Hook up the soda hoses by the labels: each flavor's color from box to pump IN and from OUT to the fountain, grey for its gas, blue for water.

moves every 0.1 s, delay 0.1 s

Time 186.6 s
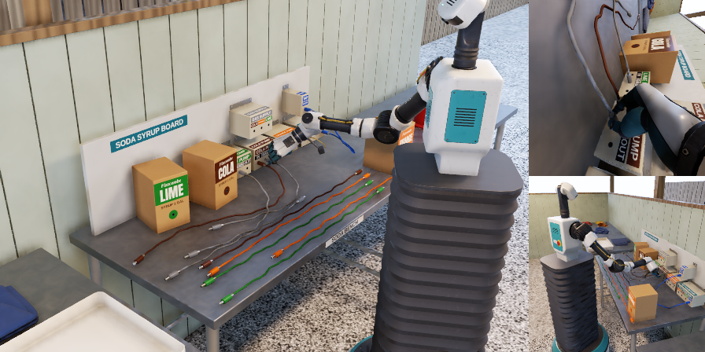C525 R509740794448574541438500421003t516534624i517559626m507545562r490543556l478542551e612685751

R496497503500497500500t502519493i502481492
R496497504500498500500t501522492i502479491
R495496504t501525490i503476489
Rt501528488i505474488
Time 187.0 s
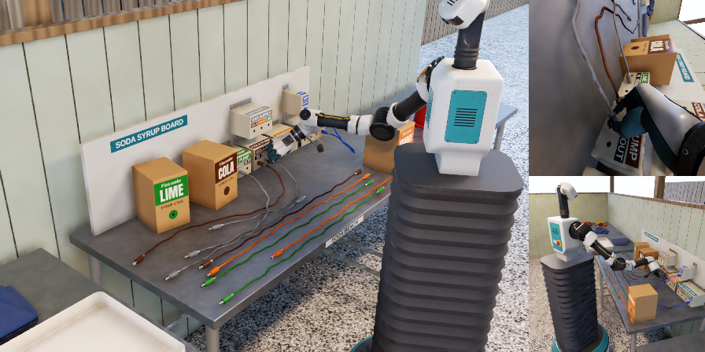C525 R508739795446575539441500419003t517534624i516558626m507545562r490543556l478542551e609683752

Rt502530487i506471486
R498497502t501530487
hold
R498497501
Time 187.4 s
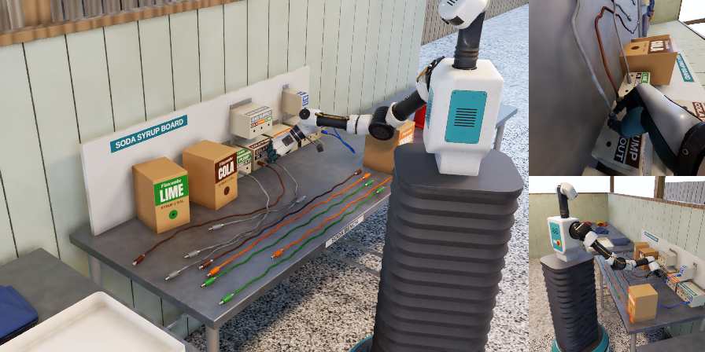C525 R508739795446575539441500419002t517534624i516558626m507545562r490543556l478542551e608682752

R500499500
R501501499
R501500499
R501499499
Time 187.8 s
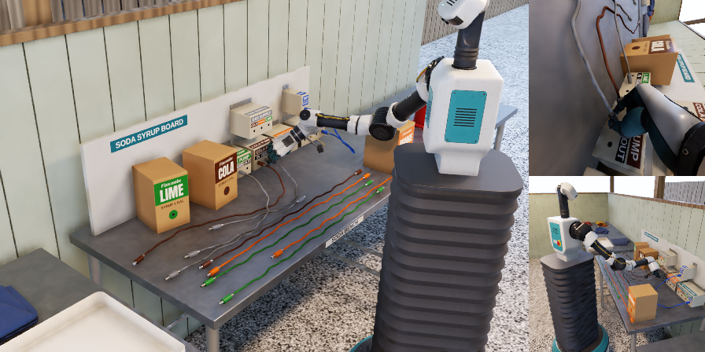C525 R508740795446575539441500419002t516534624i516558626m507545562r490543556l478542551e609682752

hold
hold
Rt500516495i503485495
Rt501500500i500499500
Rt500498500i500502500
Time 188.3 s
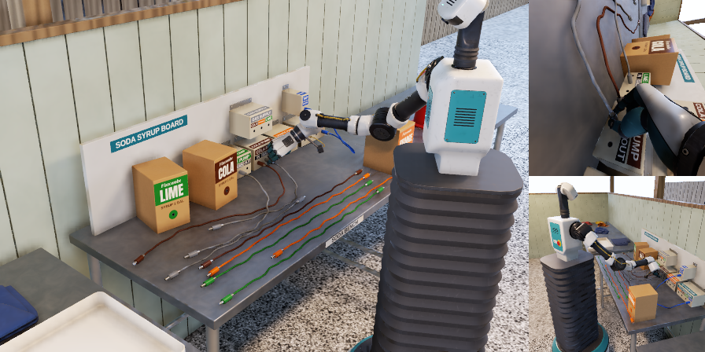C525 R508740795446575539441500419004t516534624i516559626m507545562r490543556l478542551e610683752

Rt500496500i499504500
Rt499495500i499505499m500500502r500499502l500499501
Rm500499507r500496504l501497503
Rt500499500m500499505r500499505l500498504
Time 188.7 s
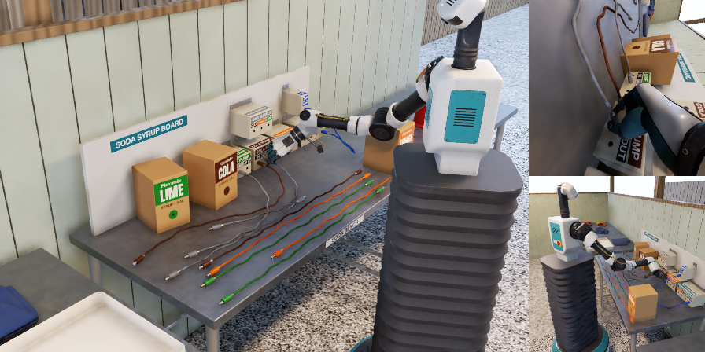C525 R508740795446575539441500419011t515529625i515564625m507545565r490542558l478541552e609683752

Rt500501500i500501500m500499507r500499503l501498506
R503498497i500499500m500500505r500501505
R506498494500502500500m500500505l501500504
R509498492500504500500l500500502
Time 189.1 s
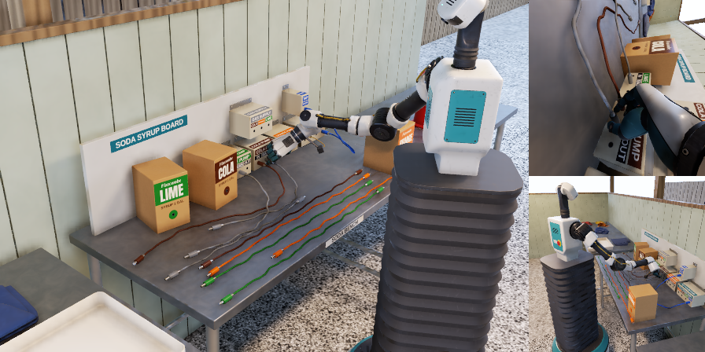C525 R509740794447575540440500420010t515529625i515565625m507544572r490541563l479539558e611684752

R510498491500505500500m499500502r500500502
R507498492l500500501
Rr500499501
R501498498m500500501r500499501
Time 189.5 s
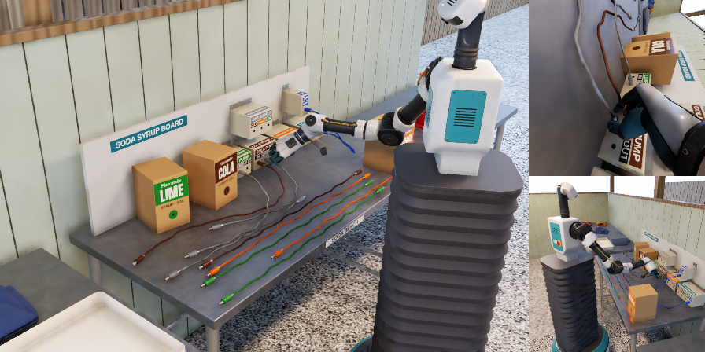C525 R511740791449575542437500423010t515529625i515565625m506543574r490541565l479539559e617687751

hold
hold
R501497499t499506500i500495500
hold
Ri501495500
